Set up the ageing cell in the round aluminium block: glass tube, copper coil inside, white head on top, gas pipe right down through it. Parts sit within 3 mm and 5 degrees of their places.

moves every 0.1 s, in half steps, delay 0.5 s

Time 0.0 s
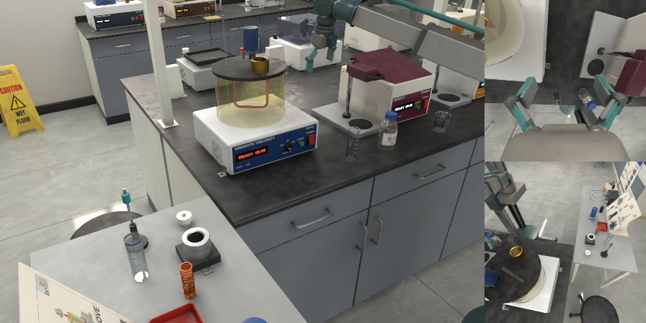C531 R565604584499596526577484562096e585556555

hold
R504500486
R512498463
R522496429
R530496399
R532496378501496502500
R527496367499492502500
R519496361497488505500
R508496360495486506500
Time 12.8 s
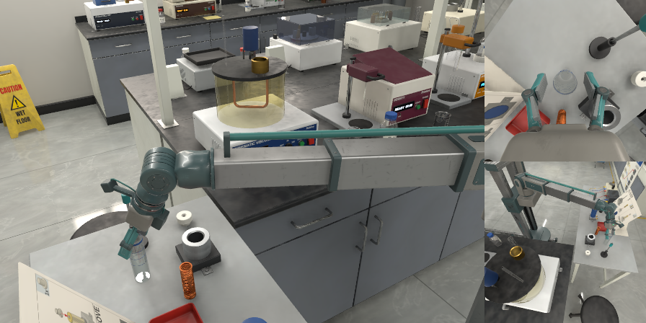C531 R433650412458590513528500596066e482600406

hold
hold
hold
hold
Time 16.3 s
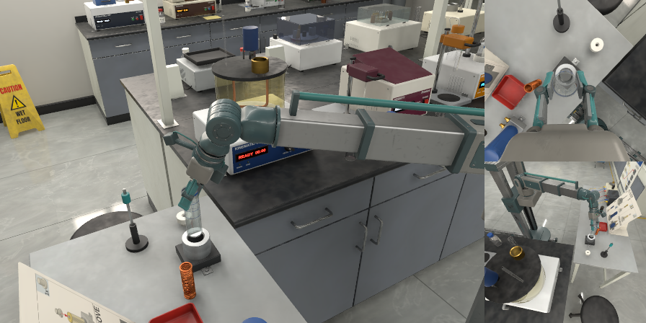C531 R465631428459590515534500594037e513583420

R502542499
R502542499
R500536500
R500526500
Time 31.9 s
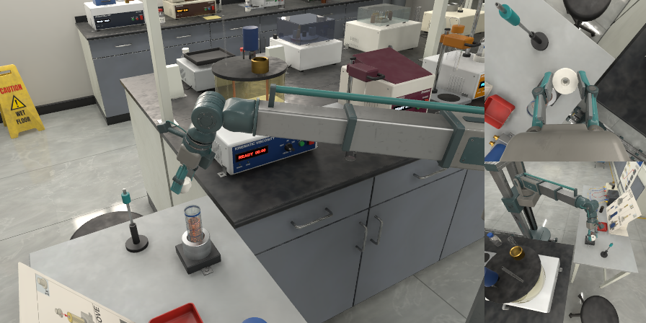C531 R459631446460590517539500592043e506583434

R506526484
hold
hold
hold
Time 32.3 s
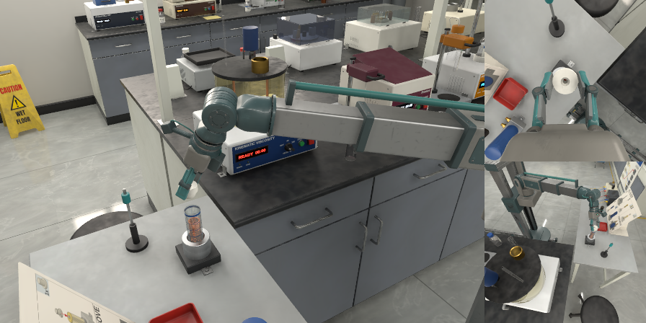C531 R465626430460590515535500594043e512579421

hold
R500508500
R500516500
R500522500
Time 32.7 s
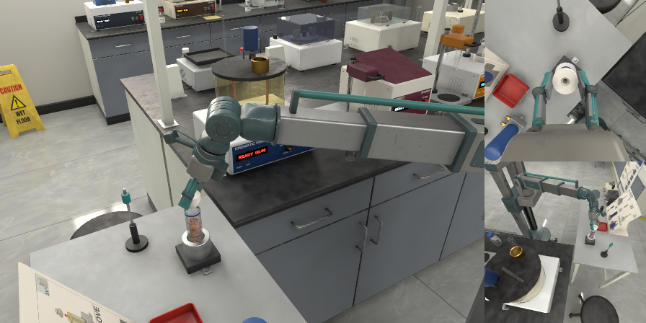C531 R466630428460590515535500594043e513582419

R500522500
R500522500
R500520500
R500518500
R500514500
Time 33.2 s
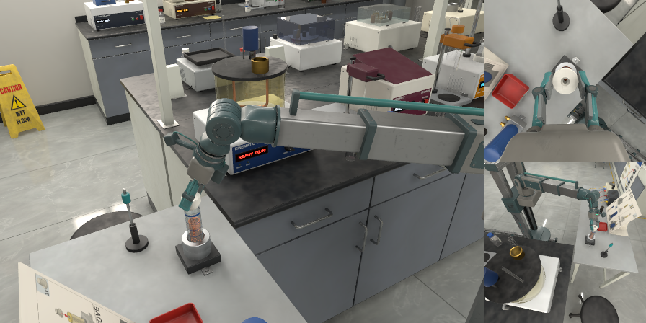C531 R466632428460590515535500594043e513583419

hold
R500504500
hold
hold
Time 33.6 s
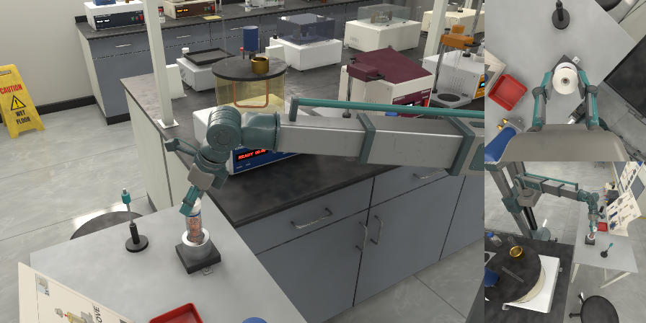C531 R466635428460590515535500594043e513586419

R500502500500500500517
hold
hold
hold
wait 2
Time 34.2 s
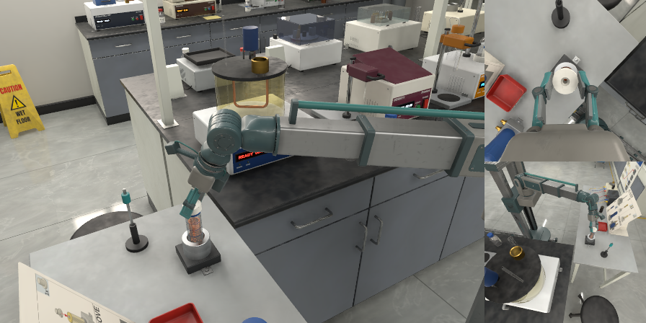C531 R466636428460590515535500594043e513587420

R500486500
R500464500
R479448506500500500490
R442448517
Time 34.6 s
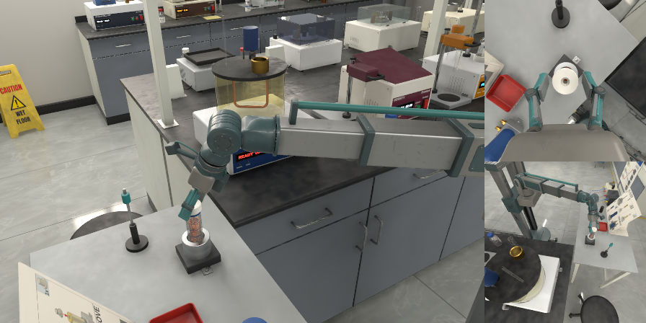C531 R466636428460590515535500594060e513588419

R407458530499502498500
R384464536499504498500
R375468537499504498500
R373470537499504498500
R375474537499504498500
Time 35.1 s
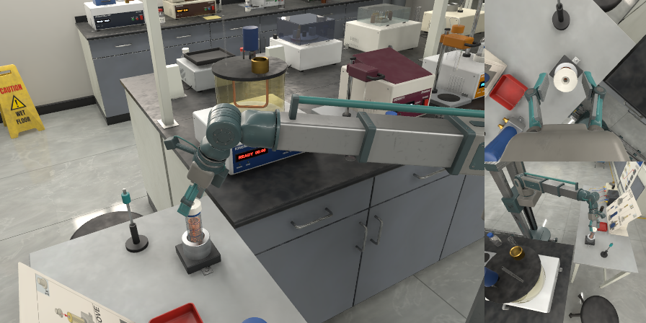C531 R464631428460590515535500594060e510582420

R384476536
R405488530499502498500
R431506520
R460518512500502500500
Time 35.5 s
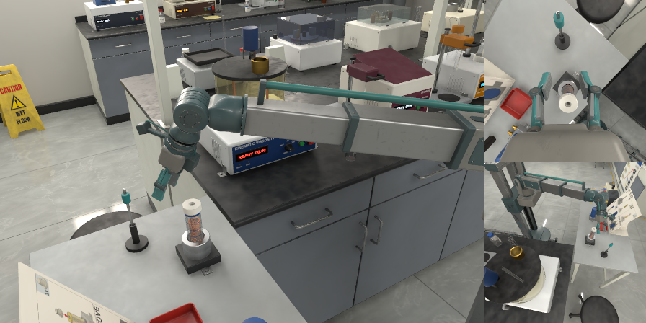C531 R445625434461591515536500593050e489576425

hold
R494506502
hold
hold
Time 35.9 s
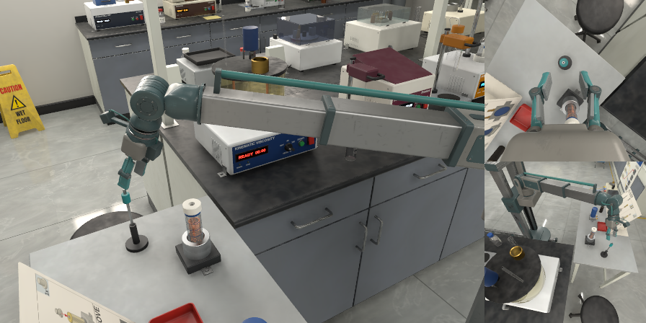C531 R427621440463591516538500592050e472573430

hold
R500518500
R500538500
R500556500
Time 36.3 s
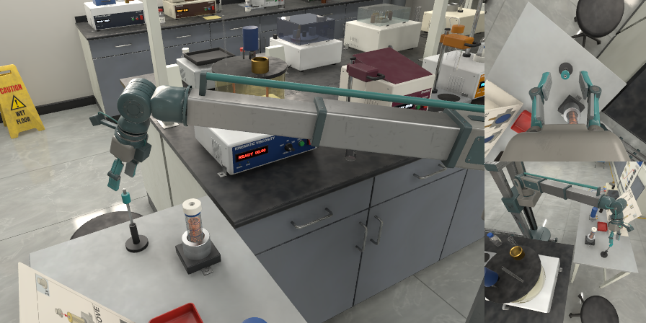C531 R423624441463591516539500592050e469575431

R499560498
R499552498
R499538498
R500522500
hold
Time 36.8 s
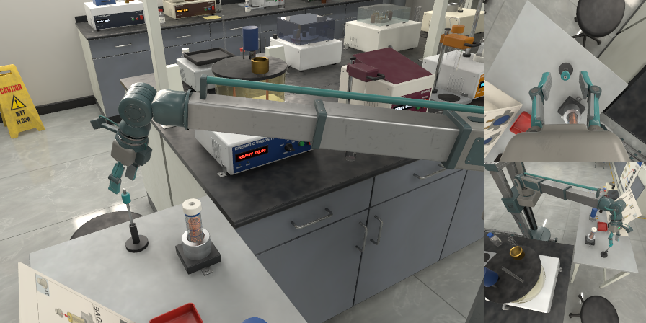C531 R423628441463591516539500592050e469579431

hold
R500502500500500500463
hold
R500502500
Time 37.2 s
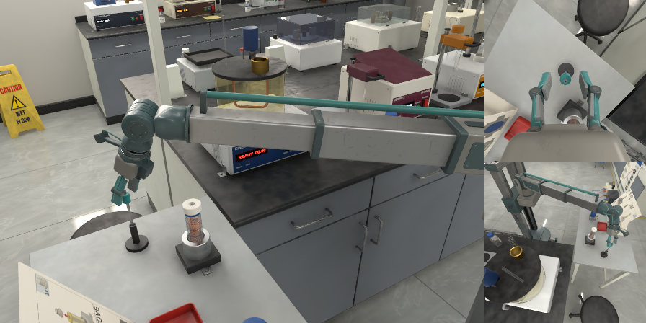C531 R423635441463591516539500592050e469586430

hold
hold
hold
hold
hold
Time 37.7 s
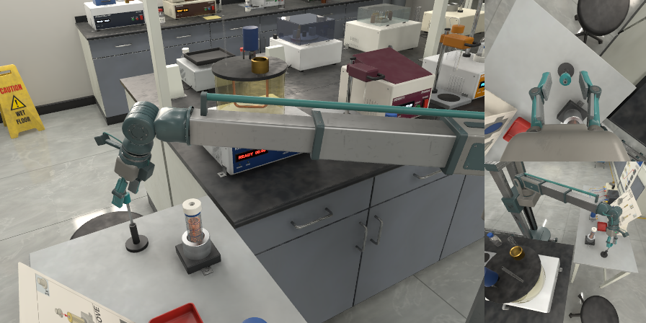C531 R423636441463591516539500592048e469586430

R500500500500500500492
hold
hold
hold
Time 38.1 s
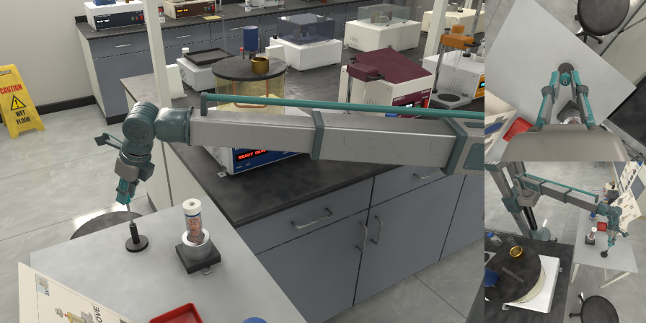C531 R423636441463591516539500592019e469586430

hold
hold
R500478500
R500456500
R500434500
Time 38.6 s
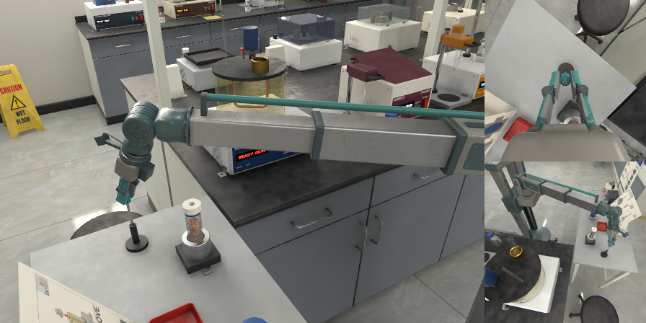C531 R423636441463591516539500592019e469586430

R500424500
R500416500
R508412498
R529406492500498500500
R556406484
R583412476500496500500
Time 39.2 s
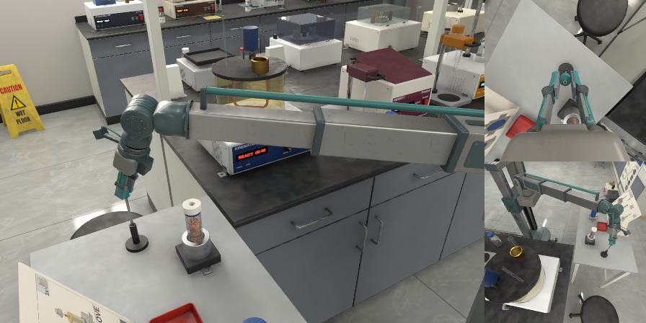C531 R423629441463591516539500592019e469578430

R600420471
R607426468500496500500
R609430468
R609432468
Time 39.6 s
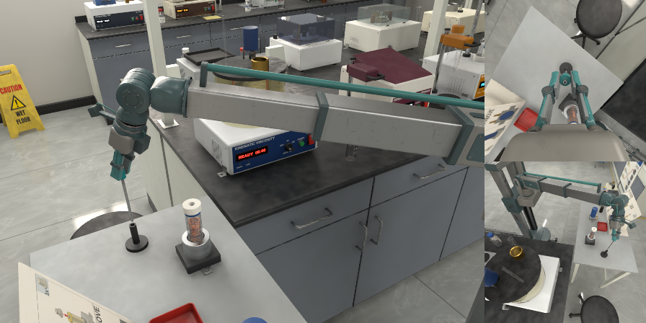C531 R426614440463591516538500592019e473565429

R607436468500498500500
R602448470
R590466473500496500500
R563496481
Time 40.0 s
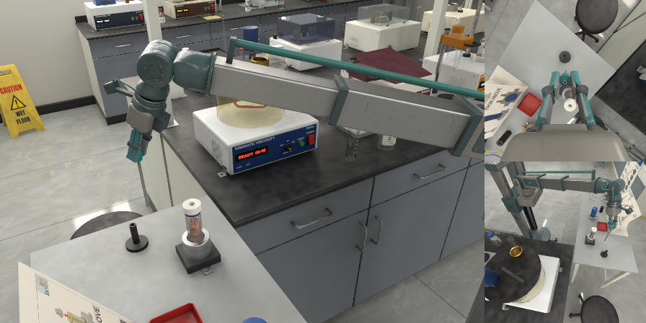C531 R442601435462591515536500593019e490554425

R536520489
R515524495
hold
hold
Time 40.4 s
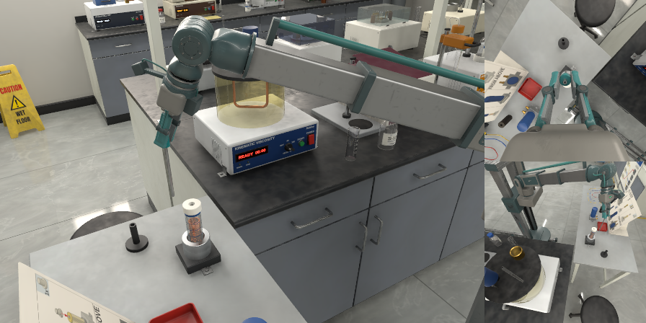C531 R459590430461591515535500594019e507546421

hold
hold
R500510500
R501516502
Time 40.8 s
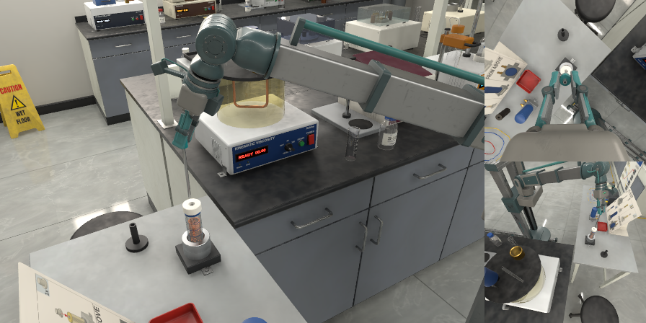C531 R466593428461591514534500594019e512549420

R501524502
R500524500
R500528500
R500534500
R500548500
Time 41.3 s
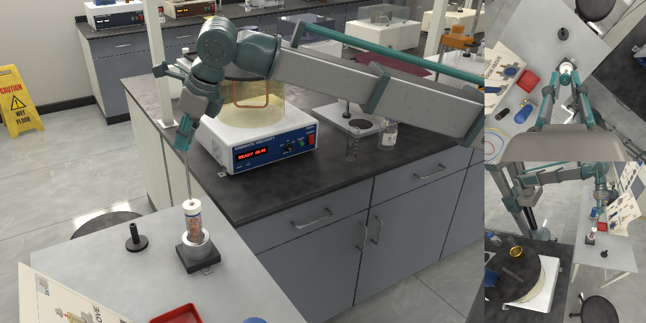C531 R466593428462591514534500594019e512550420

R500562500
R500574500
R500580500
R500582500
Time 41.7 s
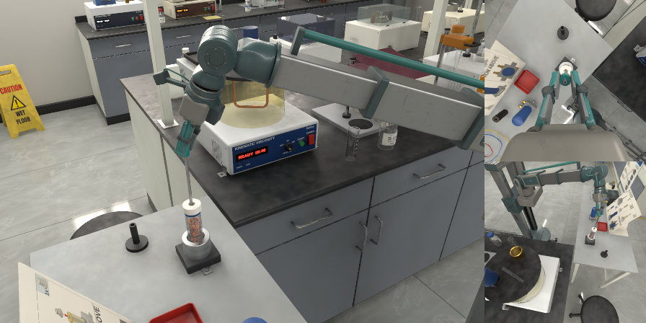C531 R466598428462591514534500594019e512554420

R500582500
R500578500
R500570500
R500556500
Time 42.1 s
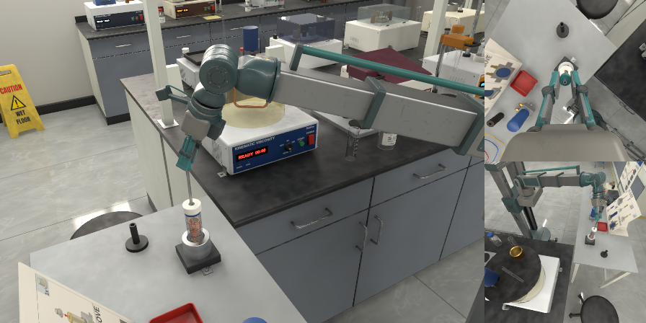C531 R466608428462591514534500594019e512564420

R500542500
R502530499
R502520499
R500512500
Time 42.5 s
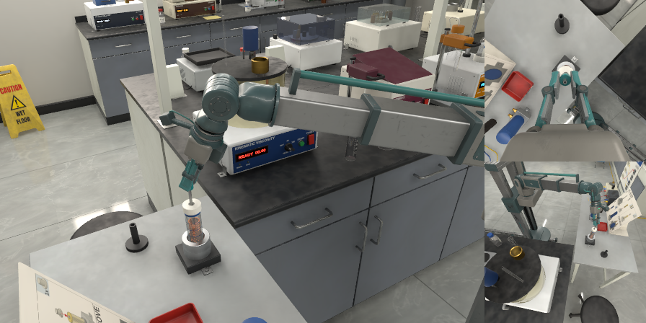C531 R466622428462591514534500594019e512576420

R500504500
hold
hold
R500502500500500500519
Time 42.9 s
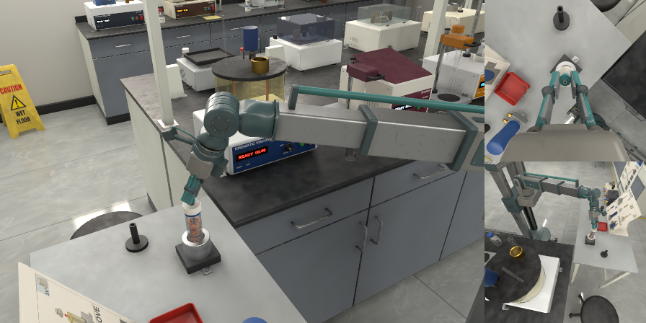C531 R466629428462591514534500594019e513581420

hold
hold
hold
hold
hold
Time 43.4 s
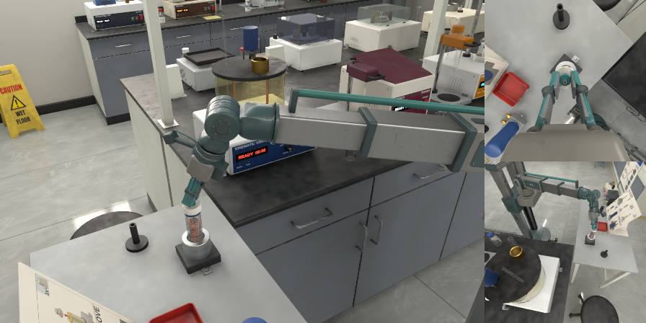C531 R466630428461591514534500594019e513581420

R504486499
R510462497
R530438489500500500534
R555420480
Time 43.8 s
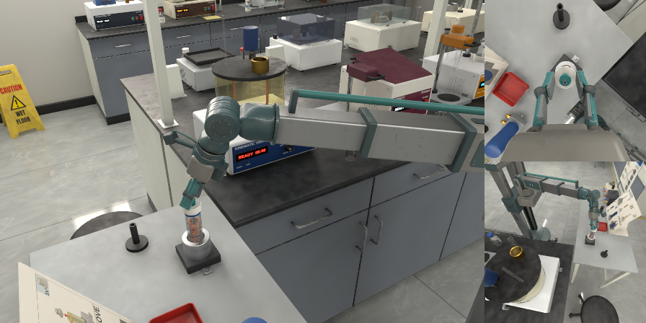C531 R466630428461591514534500594038e513582420

R579420471
R592430467
R590448467
R578464473
R553476480
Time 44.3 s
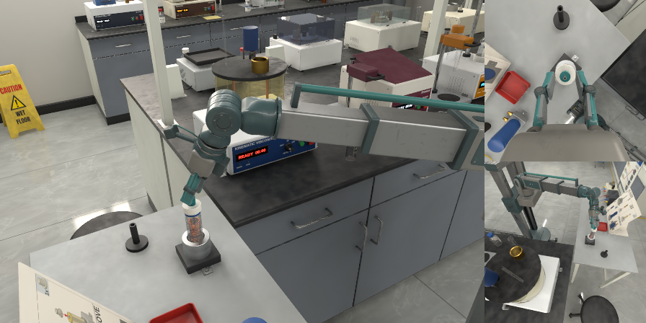C531 R469623427461591514534500594038e517574419

R528488490
R511494495
hold
hold
